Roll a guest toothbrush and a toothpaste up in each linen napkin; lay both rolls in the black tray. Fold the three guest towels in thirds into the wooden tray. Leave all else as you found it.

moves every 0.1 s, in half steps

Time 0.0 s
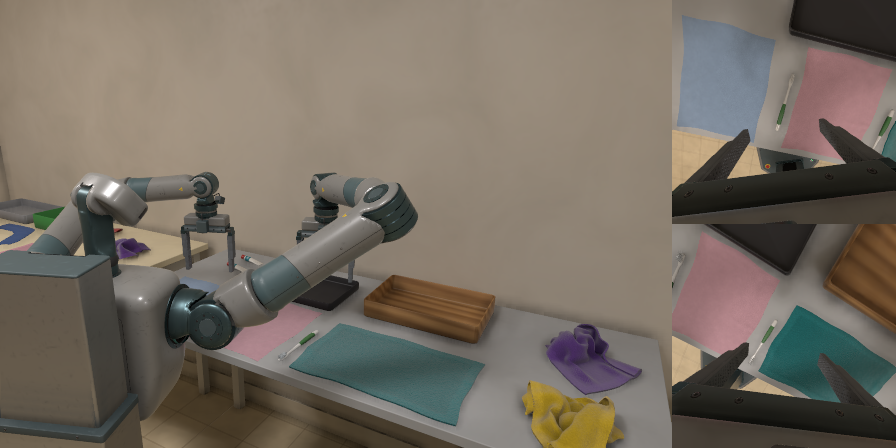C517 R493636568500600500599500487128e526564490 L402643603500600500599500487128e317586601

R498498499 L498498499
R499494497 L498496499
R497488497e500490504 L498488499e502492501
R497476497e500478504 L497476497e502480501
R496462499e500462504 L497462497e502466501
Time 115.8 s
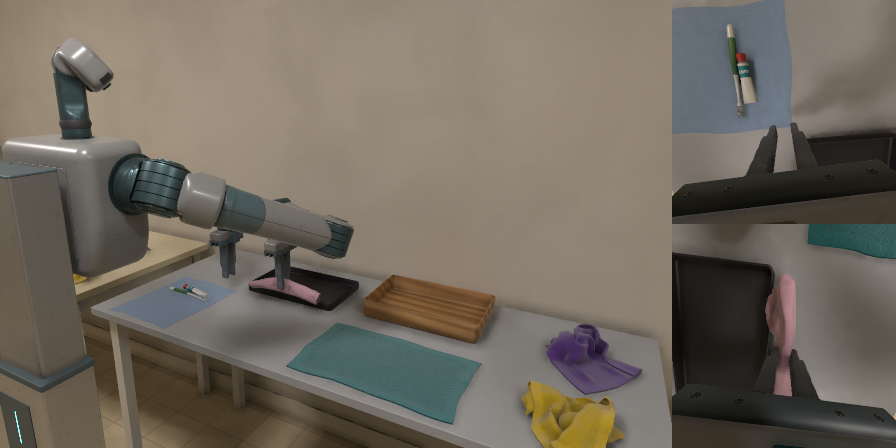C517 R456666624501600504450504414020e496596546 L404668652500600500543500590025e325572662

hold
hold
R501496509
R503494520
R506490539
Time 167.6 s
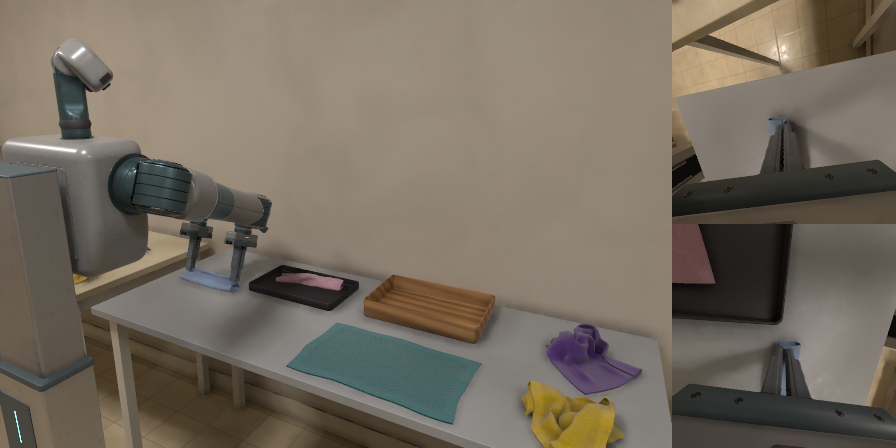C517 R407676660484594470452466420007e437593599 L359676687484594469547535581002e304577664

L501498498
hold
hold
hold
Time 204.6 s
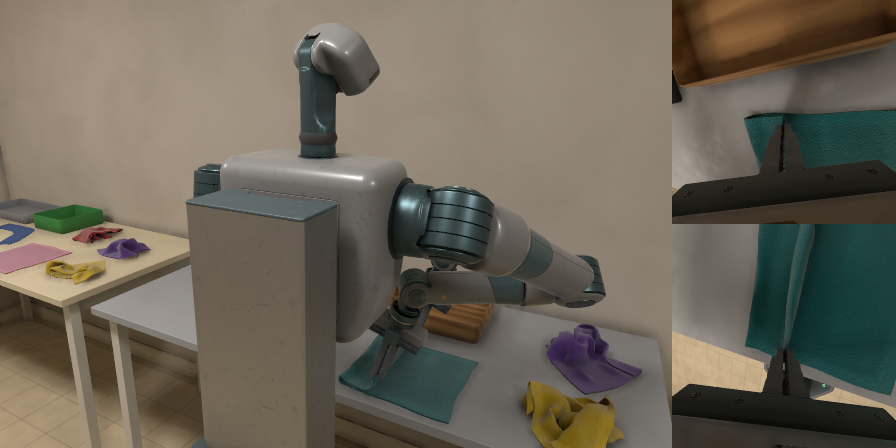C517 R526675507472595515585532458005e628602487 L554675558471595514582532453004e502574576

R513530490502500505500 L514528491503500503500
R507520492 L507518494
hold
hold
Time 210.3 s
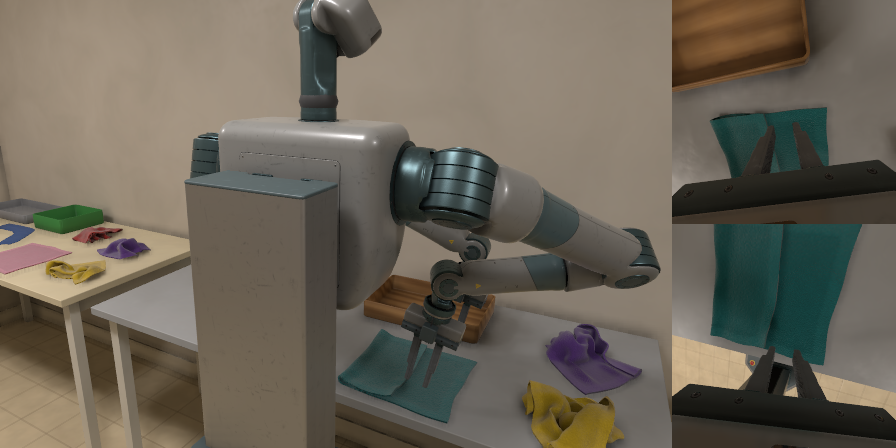C517 R550668493484598509587518455033e639581470 L578668544483598508585519450033e514566563

R592536442490502481503e532474440 L587536438492502482503
R575528452491502486500 L570530448493502484500
R554520466494500489500 L551520462494502487500
R531512480 L529512477
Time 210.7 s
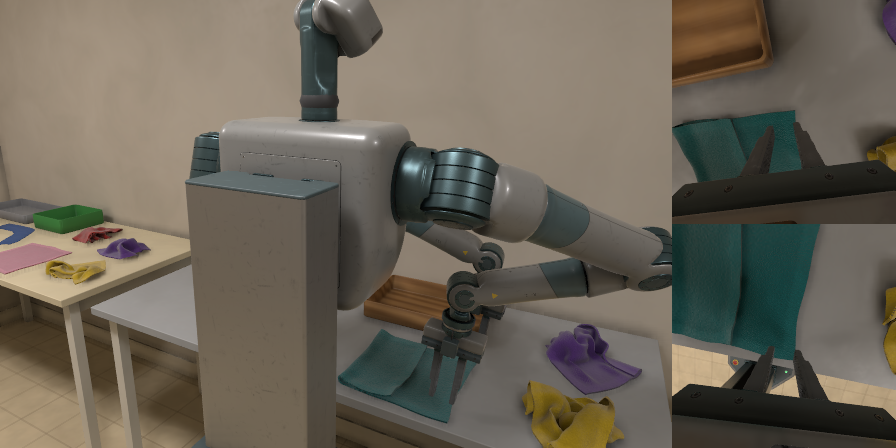C517 R562673486491600505588510454036e643578461 L589673536491599504585510449036e520572555

R514506491498500495500 L513504490
R504500495
R499498497
hold
hold
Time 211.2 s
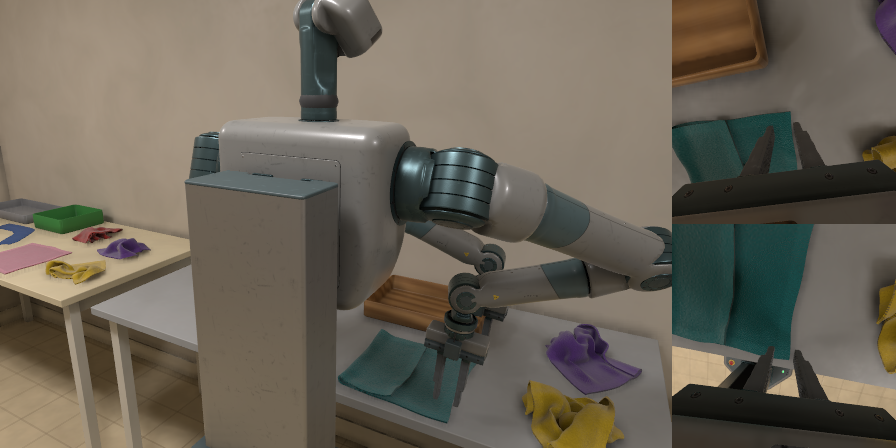C517 R563674485493600504588508454036e644578460 L590674535492600504585509449036e520573554

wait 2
R496502499 L498500499500498500500
R496508499 L498506499
R494516498500502500500 L498514499500496500500
R495522496 L498522499500494500500
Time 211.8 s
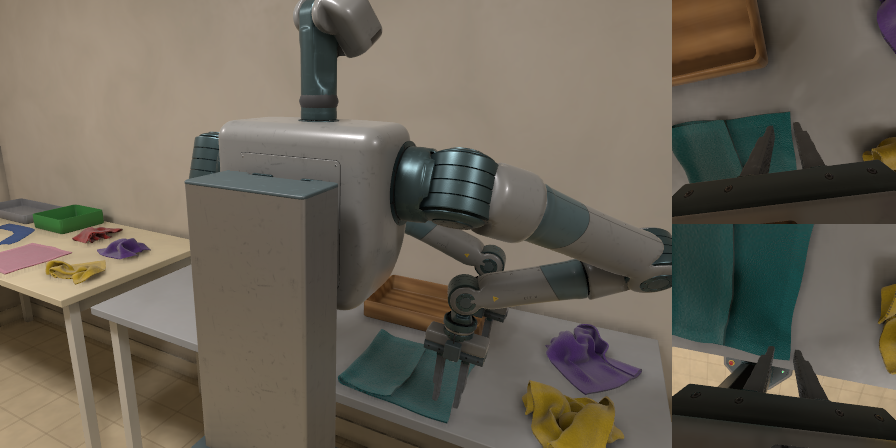C517 R563675485493600504588508453036e643579460 L591675535492600504586509450036e520574553

R493528495500504500500 L497526501501492498500
R494530493 L497530501501492498500
R493532495500504500500 L497530501503492499500
R493528495 L497528501502492501500
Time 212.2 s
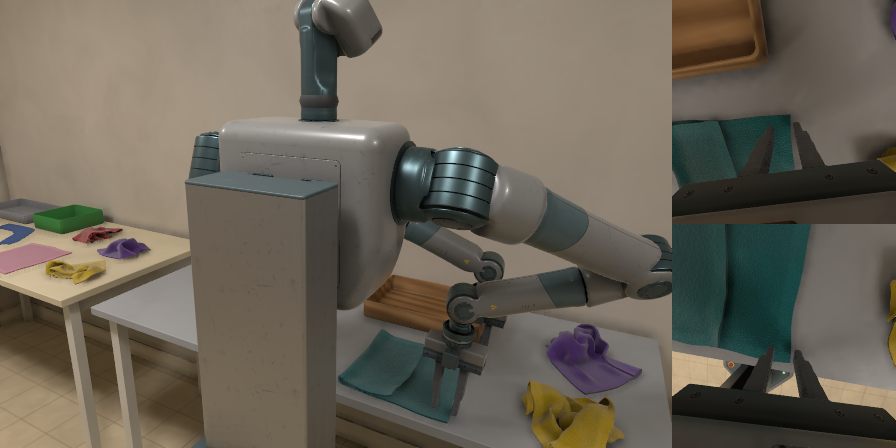C517 R562680485493600504587508452036e642582459 L591680535492600504588509453036e520577551

R495524496 L498522499500494500500
R497516497500502500500 L498516499501494498500
R496510499
R496504499
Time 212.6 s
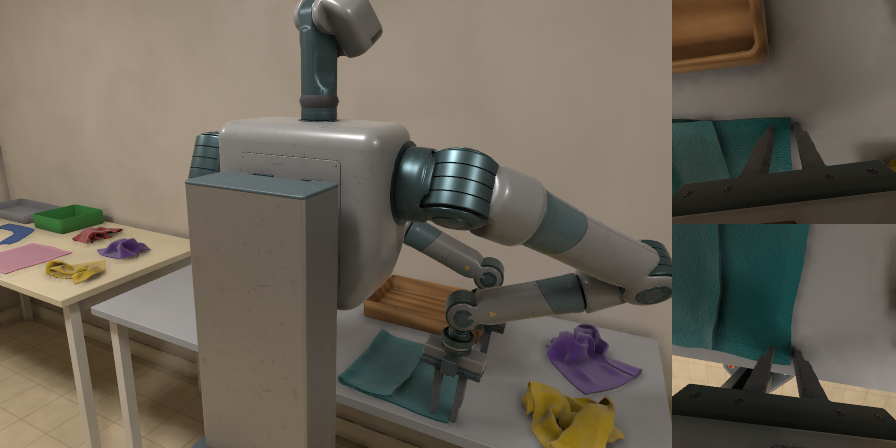C517 R562683484493600504587508451036e641584459 L591683535492600504590509457036e521579549

L496500500500500500500
hold
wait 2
R496500500 L493500502
R491500501500500500494 L490500503500500500496
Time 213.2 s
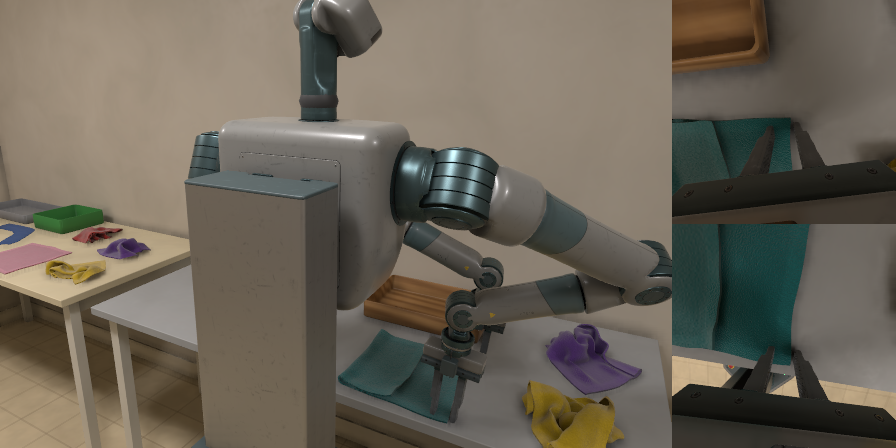C517 R562683484493600504587508451036e641584459 L591683535492600504590509457036e521579550

R490500503 L488500504
R490502503500500500496 L488500504500500500493
R490500503 L490500504
R490502503498500499495 L490500504500500500496
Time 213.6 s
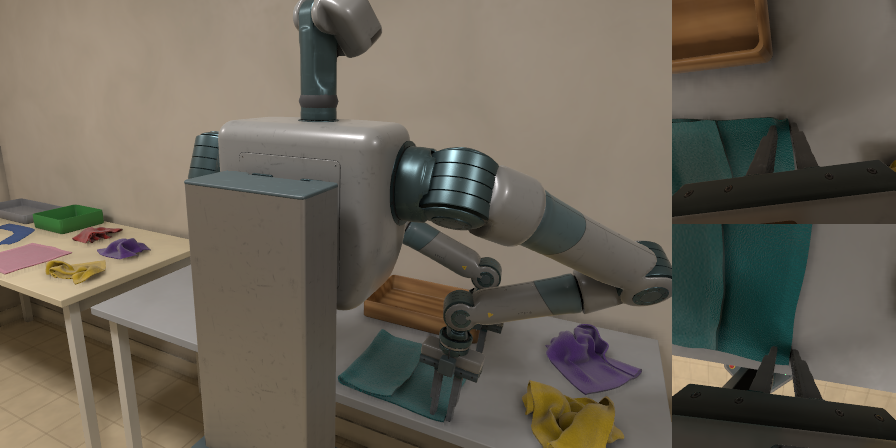C517 R561683485492600504587509451026e641585460 L589683536492600504590509456025e520579551

R490500503 L490500504
R490502503500500500494 L490500504500500500494
R490502503 L490500504
R490502503500500500494 L490500504500500500494
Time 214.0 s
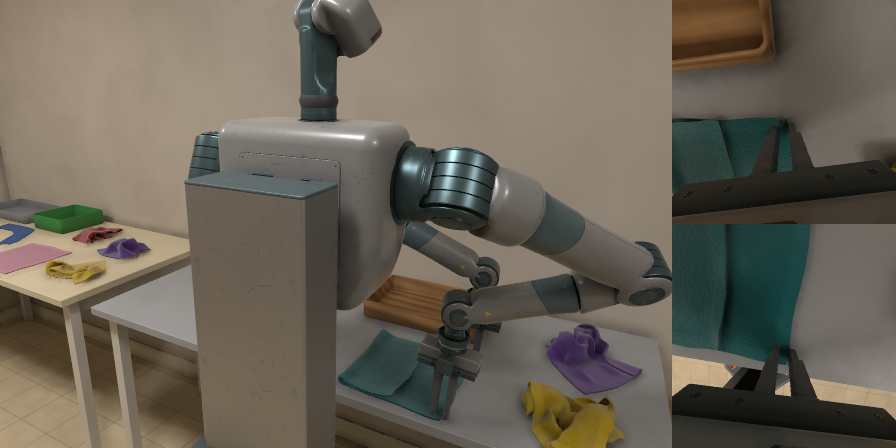C517 R560683485492600504587509451018e640586461 L588683536492600504590509456017e519579552

R490502503
R492502503 L490502504
hold
R496502500
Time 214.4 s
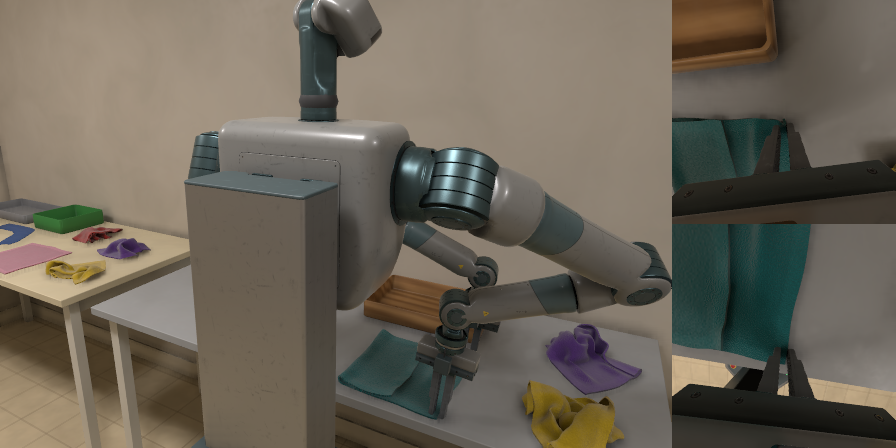C517 R559683486492600504587509451013e640586462 L588683537492600504590509456013e518579553

hold
R496502499501500498496 L497502501502500501496
R498502499500500500504 L495502502502500501504
R496502500
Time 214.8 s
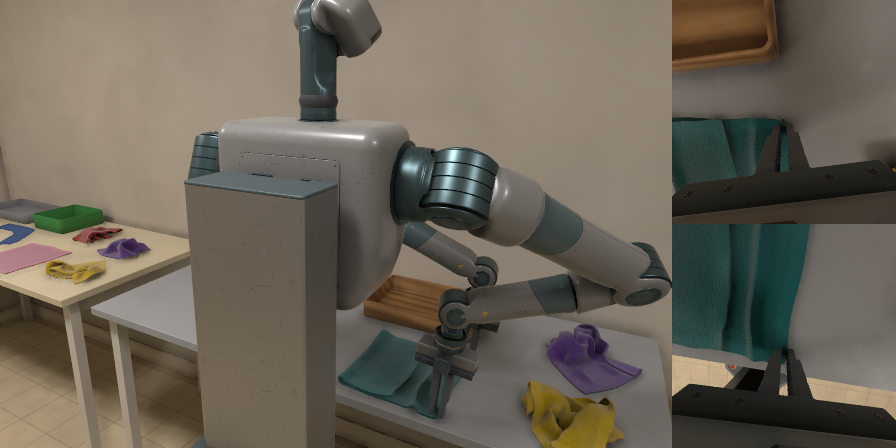C517 R558683486493600504587508451010e639586462 L587683537492600504590509457011e518579553

R497504501500500500508 L497502503500500500507
hold
R498502499500500500492 L497502503500500500490
hold
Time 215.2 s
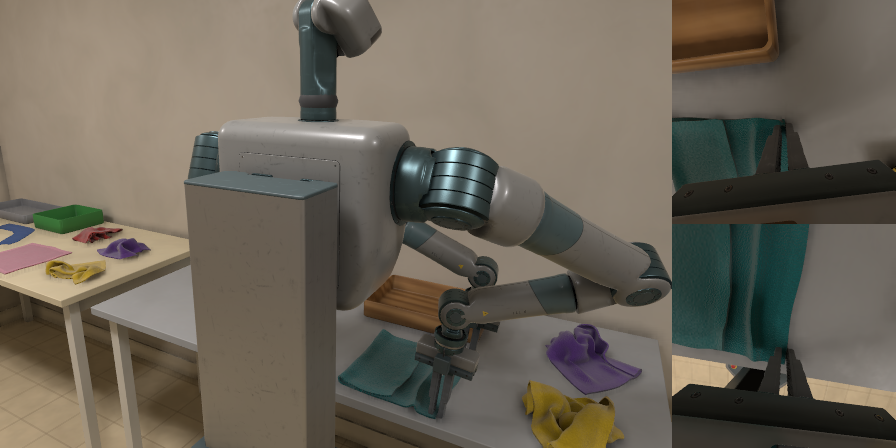C517 R558683486492600504586509451008e639586462 L587683537491600504590510457005e518579553

R498504499498500499497 L497504501501500498497
R500508500 L499506502501500498503
L499506502501500498495
hold
